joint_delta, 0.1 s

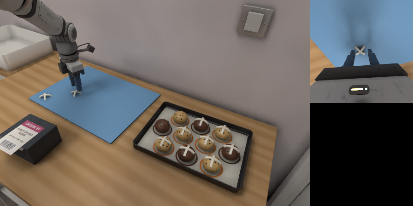R joints -24 56 75 0 50 43, 659 271 48, 0 0 -100, -31 -95 0, 40. Torso joints 556. Base. Camera 182 -363 558, 68 37 -63, 50 -86 4

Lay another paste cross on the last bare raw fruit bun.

R497508503500490514500 B500500500
